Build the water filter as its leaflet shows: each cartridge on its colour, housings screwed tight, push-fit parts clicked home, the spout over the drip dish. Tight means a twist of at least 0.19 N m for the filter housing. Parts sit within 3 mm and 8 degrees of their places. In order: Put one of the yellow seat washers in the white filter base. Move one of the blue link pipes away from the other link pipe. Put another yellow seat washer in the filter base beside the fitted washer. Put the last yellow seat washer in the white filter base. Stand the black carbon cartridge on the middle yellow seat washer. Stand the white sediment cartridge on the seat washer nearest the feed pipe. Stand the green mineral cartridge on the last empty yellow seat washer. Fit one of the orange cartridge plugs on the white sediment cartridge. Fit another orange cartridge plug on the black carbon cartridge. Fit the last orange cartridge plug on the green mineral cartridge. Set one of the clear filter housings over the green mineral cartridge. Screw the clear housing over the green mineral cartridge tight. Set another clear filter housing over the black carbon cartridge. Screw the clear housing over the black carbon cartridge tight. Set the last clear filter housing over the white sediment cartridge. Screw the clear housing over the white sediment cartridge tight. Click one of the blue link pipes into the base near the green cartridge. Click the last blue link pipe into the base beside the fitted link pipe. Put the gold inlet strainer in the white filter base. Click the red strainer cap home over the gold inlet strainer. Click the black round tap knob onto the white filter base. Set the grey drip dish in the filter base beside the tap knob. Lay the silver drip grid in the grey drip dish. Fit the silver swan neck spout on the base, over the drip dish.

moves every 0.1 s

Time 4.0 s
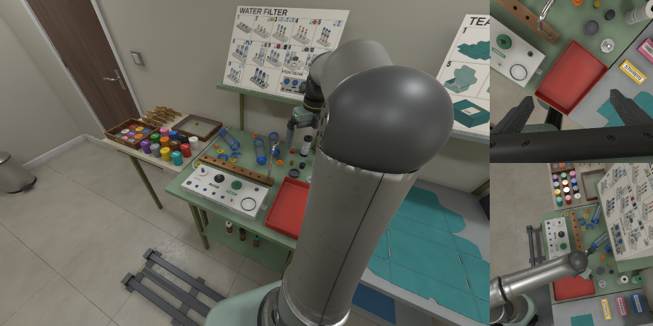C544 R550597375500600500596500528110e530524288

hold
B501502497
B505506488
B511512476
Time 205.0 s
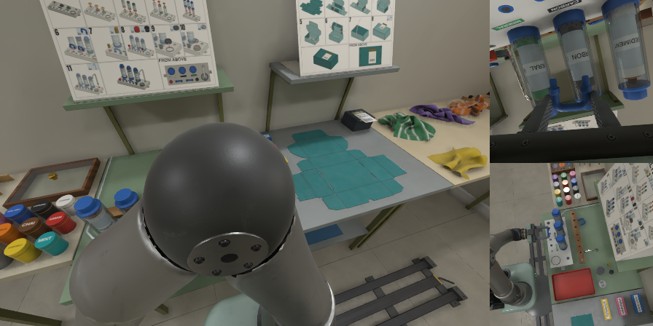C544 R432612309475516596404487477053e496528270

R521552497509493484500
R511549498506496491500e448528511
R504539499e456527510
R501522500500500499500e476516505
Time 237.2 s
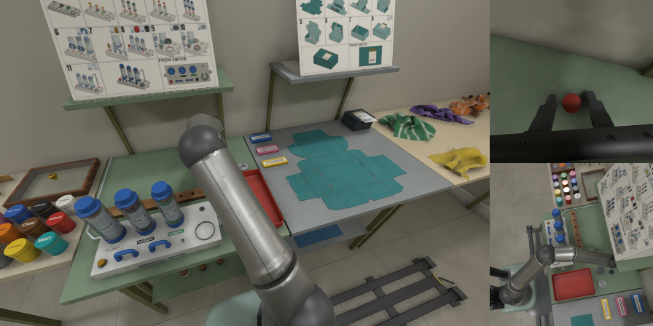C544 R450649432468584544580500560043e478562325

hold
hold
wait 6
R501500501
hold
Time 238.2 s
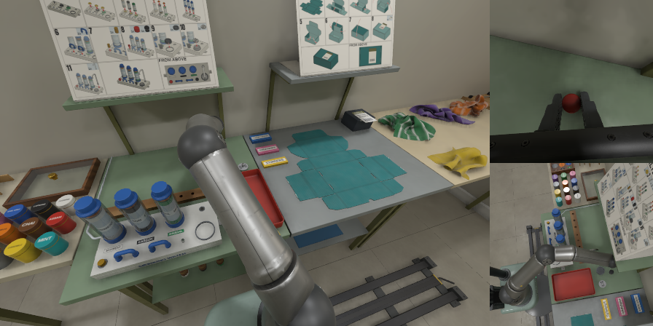C544 R451649432468584544581500559025e478562324

R500500500
hold
R500498500
R501490499
R501479496500499500500
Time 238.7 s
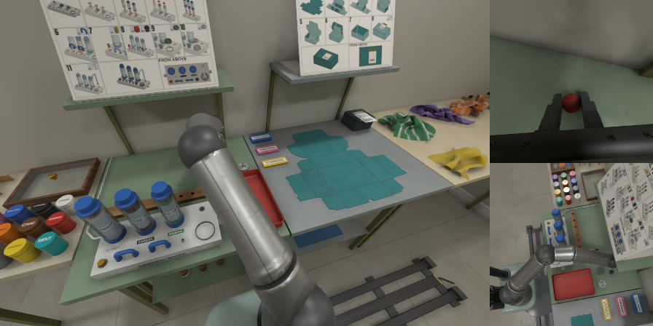C544 R451647432468584544581500559025e478561324

R506467486501497500500
R511458474502495500500e513465471
R515455464503494500500e519459463
R517457459504493500500e525458459
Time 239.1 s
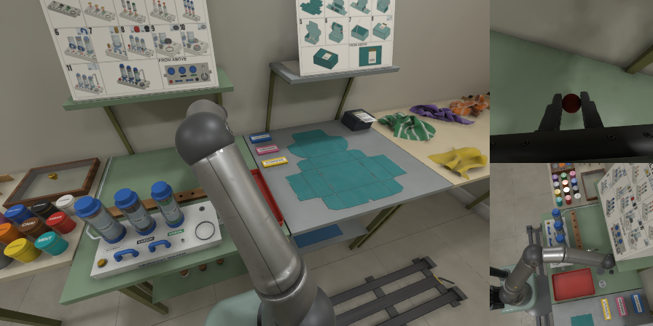C544 R455630422465582545577498564025e484547312

R519458457504493500500
R519458457504493500500
R518458458504492499500
R518457457504492499500
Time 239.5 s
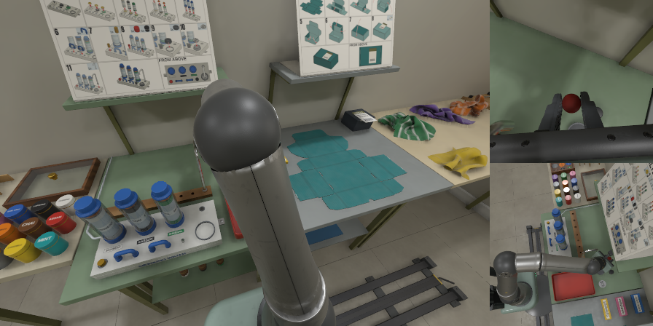C544 R463611403460579546569493572025e500530293

R517458457503493500500
R517458456503493500500
R512462452504492499500
R506466448504492499500
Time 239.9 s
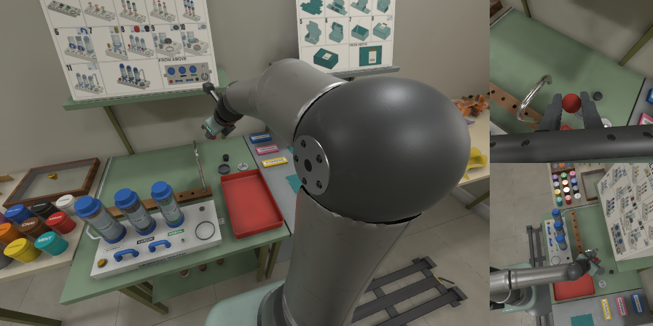C544 R470593383455576546560488579025e526522274

R497473444501492499500
R490480441499492499500
R483487440498492498500
R479491440498492498500
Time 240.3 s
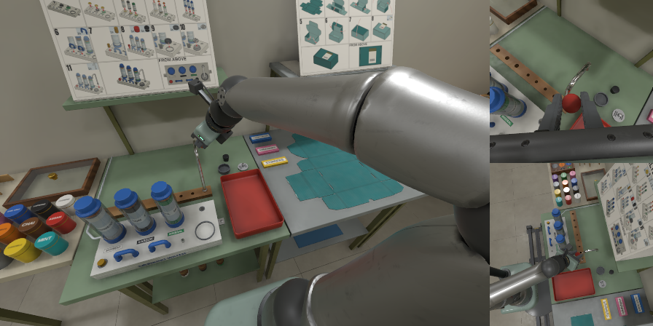C544 R466583357451577541550487586025e548524261

R476494440498492498500
R474497441497492498500
R470503443497492498500
R465511448497492498500
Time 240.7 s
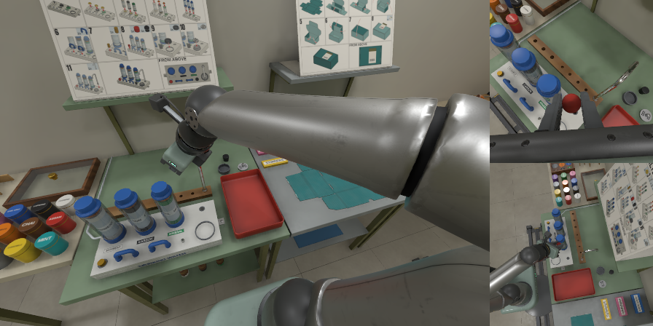C544 R455582331449579533539488591025e554526255

R459521456497492499500
R455529463497491499500
R454534471497491499500
R454537475496492500500
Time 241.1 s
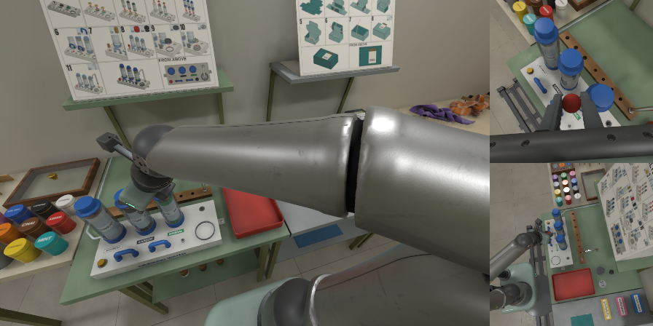C544 R436594314447582523527491596025e544523260

R454538477496493500500
R454538478497493500500
R453538478497492500500
R453538478497492500500
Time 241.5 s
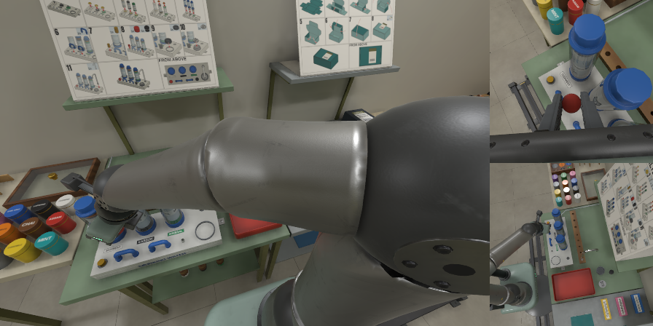C544 R416611304446583512516496599025e523522268

R455540479497493500500
R460542481497494500500
R473541488498496500500
R486535494499498500500
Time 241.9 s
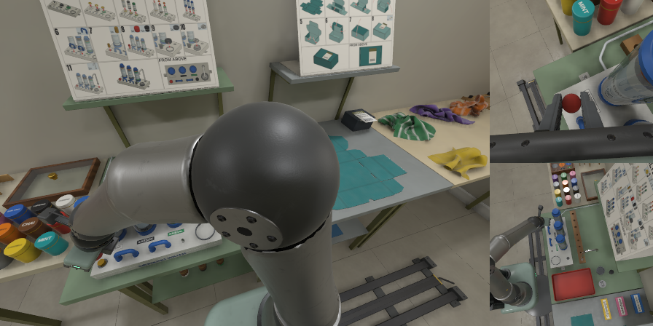C544 R400629296446584504507500600025e502526274

R495520499
R499507500
hold
hold
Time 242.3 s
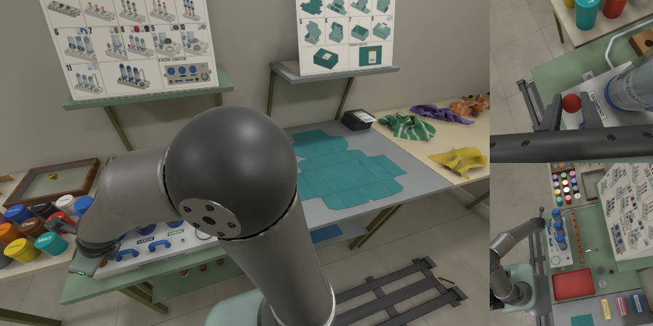C544 R399635295446584503506500600025e498528276

hold
R499502500
R499504501
R499506501
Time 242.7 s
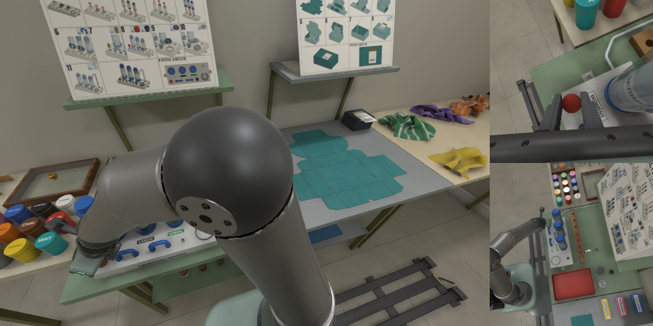C544 R398636296446584503506500600025e497528276

R500506500
R500506500
R500505500
R500505500
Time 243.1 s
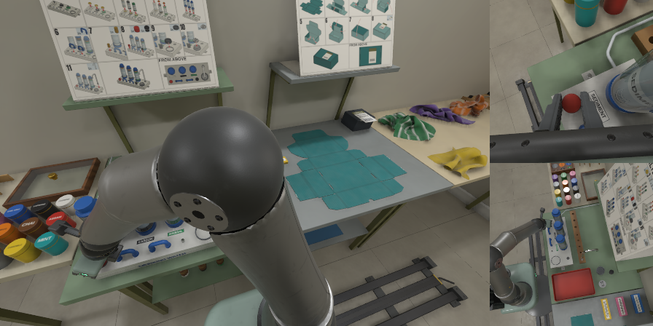C544 R398638296446584503506500600025e496529277

R500505500
hold
R500501500
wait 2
R500504500
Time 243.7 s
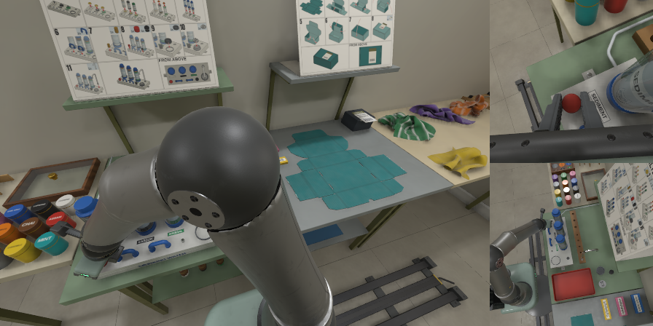C544 R398639296446584503506500600025e495529278

R500508500
R500511500500499500500
R500514500
R500515500
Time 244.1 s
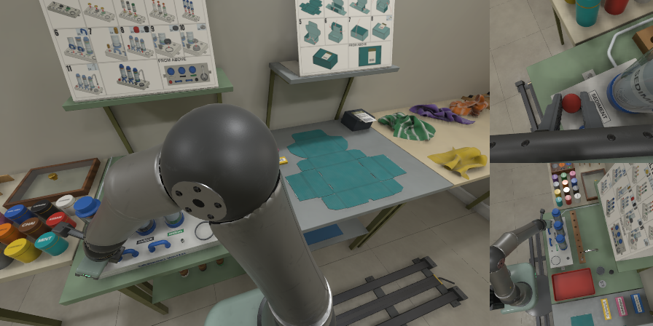C544 R398640296444583503506500600025e495529280

hold
R500510500
R500507500
R500506500
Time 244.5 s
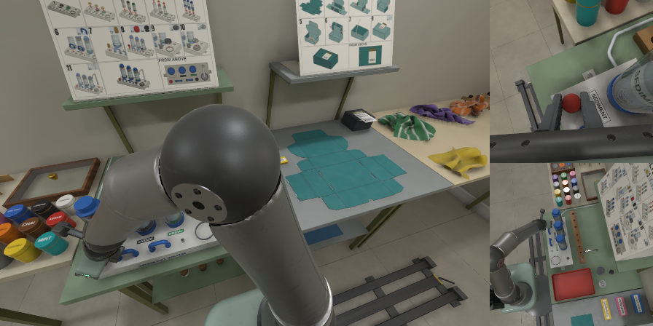C544 R398639296445583503505500600025e495529279

hold
hold
R500502500
R500498500
hold
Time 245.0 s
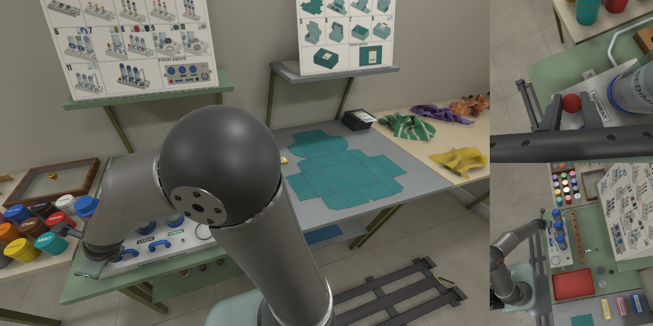C544 R398639295445584503505500600025e495529279

R500497500
hold
hold
R500500500
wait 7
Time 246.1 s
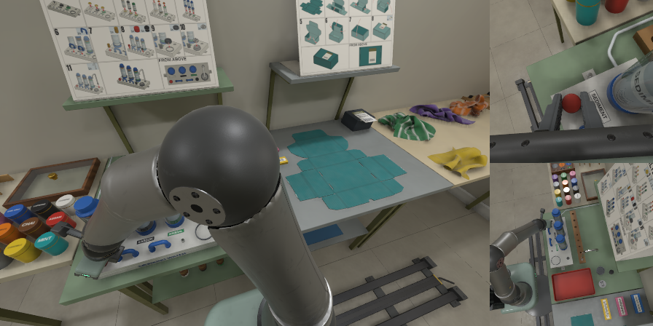C544 R398639295445584503505500600025e495529279

R500500500500500500510
R500500500500500500509
hold
hold
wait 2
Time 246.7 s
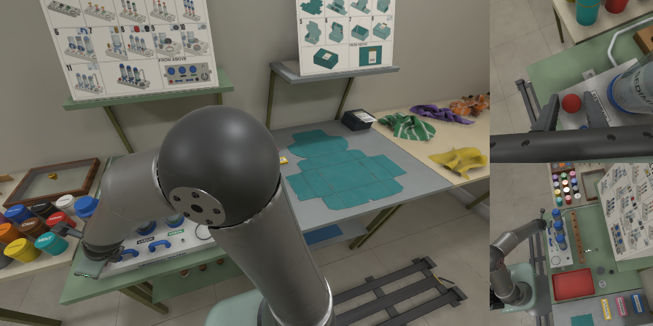C544 R398639296445584503505500600034e495529279

R503491500
R507481500
R517472501500501499500
R529468503500503499500
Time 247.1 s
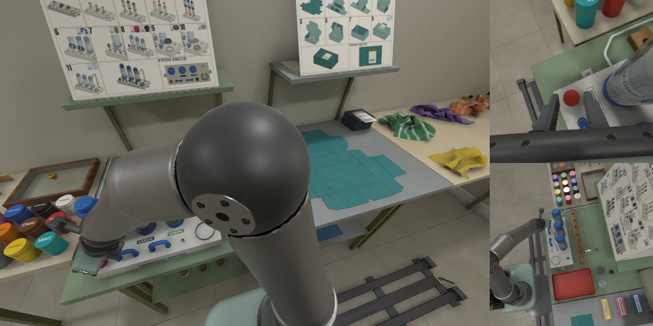C544 R402632296446584503506500600034e502526275

R544474505499504498500
R554486509498505497503
R559496511498506497500
R561501510498507497500
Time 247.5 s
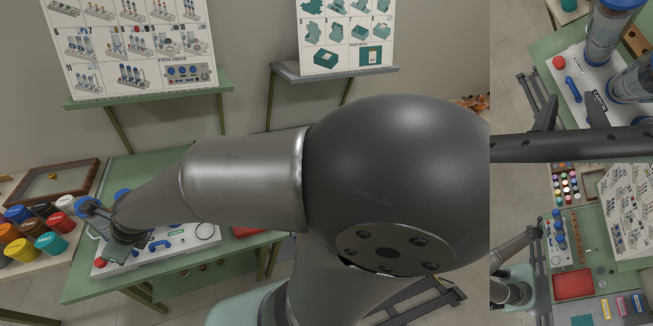C544 R424624299449586506514502599037e523522268

R561503511498507497500
R561503513499507496500
R559500518499507496500
R557497525498507496500
